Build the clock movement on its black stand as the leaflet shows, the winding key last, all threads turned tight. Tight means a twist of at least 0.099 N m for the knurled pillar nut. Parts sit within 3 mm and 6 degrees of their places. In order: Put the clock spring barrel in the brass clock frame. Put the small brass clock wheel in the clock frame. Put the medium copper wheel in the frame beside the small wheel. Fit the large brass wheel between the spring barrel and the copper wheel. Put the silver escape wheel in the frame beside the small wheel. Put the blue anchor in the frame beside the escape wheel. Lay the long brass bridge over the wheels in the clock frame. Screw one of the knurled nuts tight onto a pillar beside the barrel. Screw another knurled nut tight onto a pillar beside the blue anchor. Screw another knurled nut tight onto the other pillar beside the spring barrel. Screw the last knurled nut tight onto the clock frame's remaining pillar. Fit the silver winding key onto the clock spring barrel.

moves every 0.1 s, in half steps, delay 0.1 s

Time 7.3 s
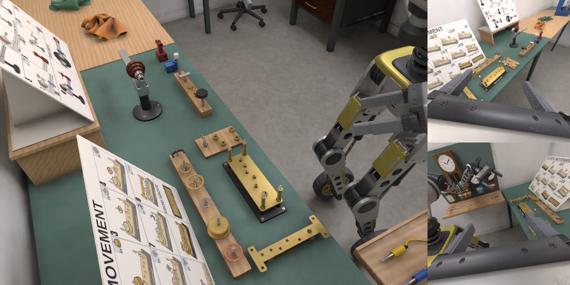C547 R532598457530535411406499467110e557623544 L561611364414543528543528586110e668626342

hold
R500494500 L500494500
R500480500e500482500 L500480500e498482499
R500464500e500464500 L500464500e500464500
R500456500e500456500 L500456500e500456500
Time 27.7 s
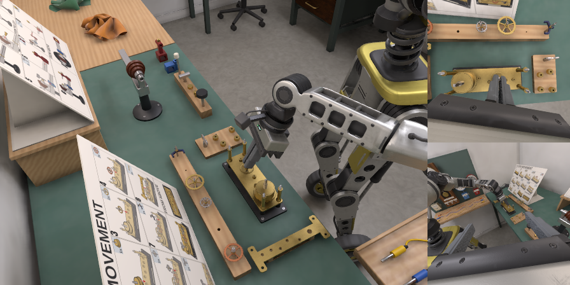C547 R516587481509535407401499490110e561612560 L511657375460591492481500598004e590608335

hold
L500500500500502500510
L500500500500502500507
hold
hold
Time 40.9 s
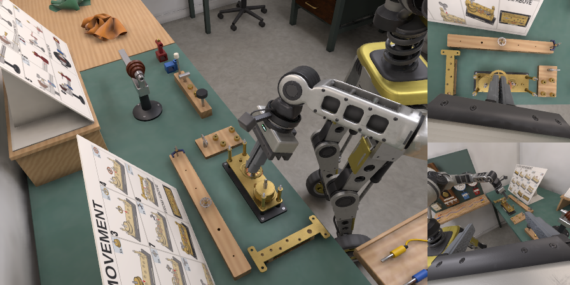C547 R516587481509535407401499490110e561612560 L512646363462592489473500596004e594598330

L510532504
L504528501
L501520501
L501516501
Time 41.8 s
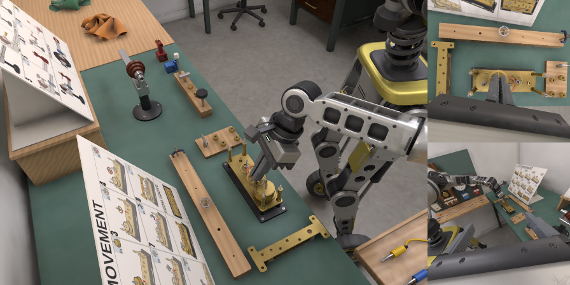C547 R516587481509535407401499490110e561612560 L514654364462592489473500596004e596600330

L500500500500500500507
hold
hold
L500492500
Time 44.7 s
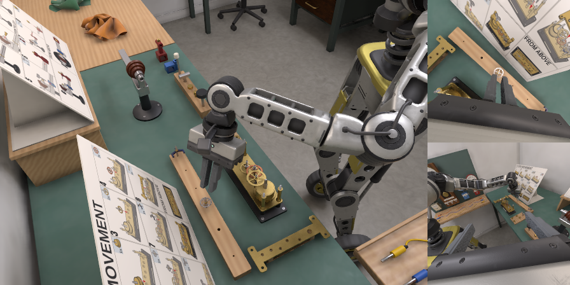C547 R516587481509535407401499490110e561612560 L487654356478592467417500556011e567613349

L493530490
L496522493
L497512497
L499504499
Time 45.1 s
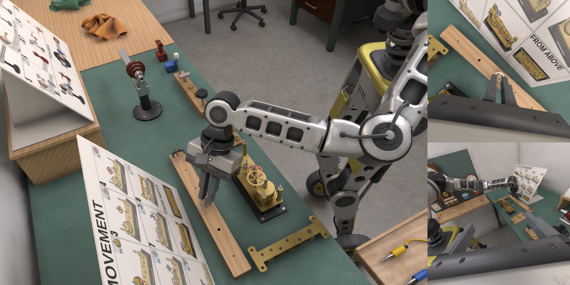C547 R516587481509535407401499490110e561612560 L486660353478592467417500556011e567614350

hold
hold
L500500500500500500489
hold
hold
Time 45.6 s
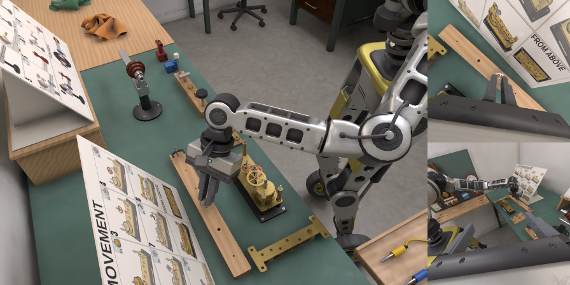C547 R516587481509535407401499490110e561612560 L486661353478592467417500556006e567614350

hold
L500490500
L500476500
L500454500
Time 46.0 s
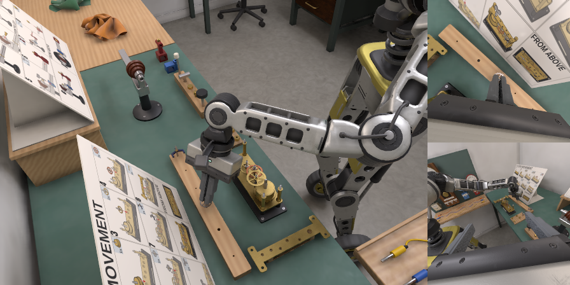C547 R516587481509535407401499490110e561612560 L486659353478592467417500556004e567614350

L500432500
L510420510
L526416528e495458479
L543436550e505456472
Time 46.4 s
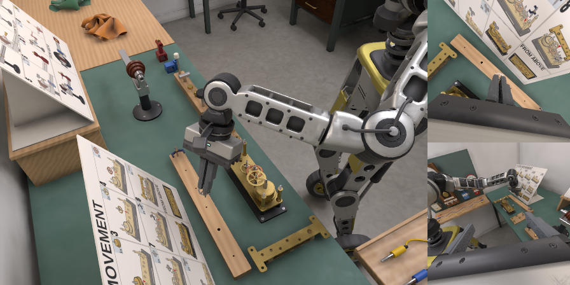C547 R516587481509535407401499490110e561612560 L487647354477592467417500556004e566610348

L562470568e514470474
L573494580e514486483
L576502582e506482489
L565514571e500480492
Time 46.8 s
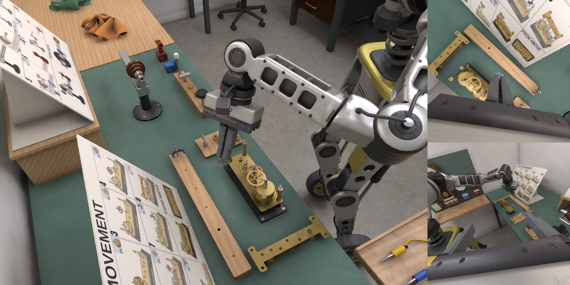C547 R516587481509535407401499490110e561612560 L501638370477592467418500557004e568602343

L546534550e500496497
L527546529e503512503
L510544513
L501530504
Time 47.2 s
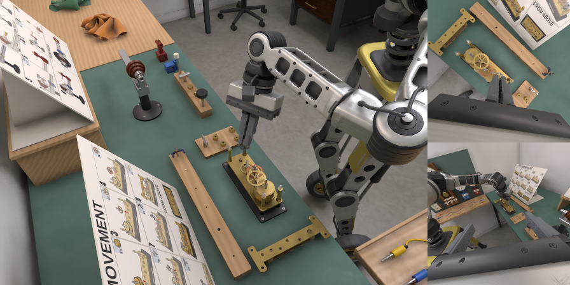C547 R516587481509535407401499490110e561612560 L510645379478592467417500556004e569603343

L500514500
L500504500
hold
hold
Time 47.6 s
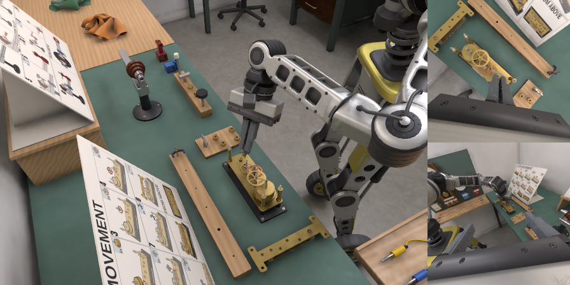C547 R516587481509535407401499490110e561612560 L510648380478592467417500556004e569603343

hold
L500510500
L501522499
L501526499
L500524500
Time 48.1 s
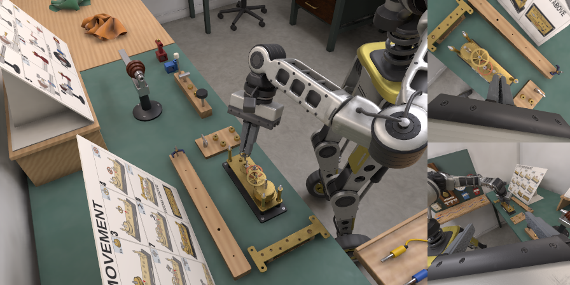C547 R516587481509535407401499490110e561612560 L510651379478592467417500556004e569604343

L501520501
L500514500
L500512500
L500512500
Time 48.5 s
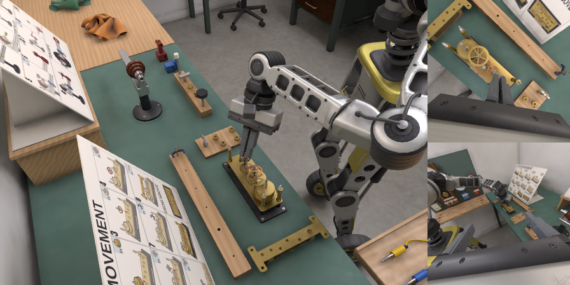C547 R516587481509535407401499490110e561612560 L510655380478592468417500556004e570606343

hold
hold
hold
L500500500500500500510
L500500500500500500507
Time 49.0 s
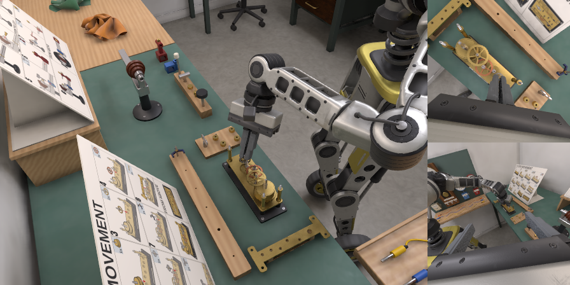C547 R516587481509535407401499490110e561612560 L510656380478592467417500556008e570606343

hold
hold
L500492500
L500480500
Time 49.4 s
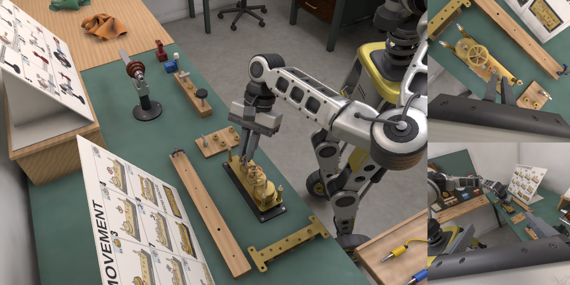C547 R516587481509535407401499490110e561612560 L510655380478592467417500556011e570606343

L497464500
L493450502
L472454509501508499500
L438474523504520496500
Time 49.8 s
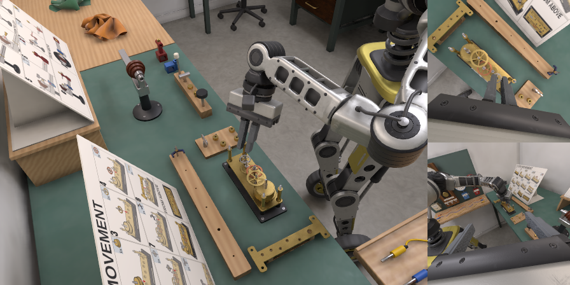C547 R516587481509535407401499490110e561612560 L508647380477592468418500557011e569604343

L413492532506526494500
L404500535507528493500
L404502535507530493500
L403502534506530494500
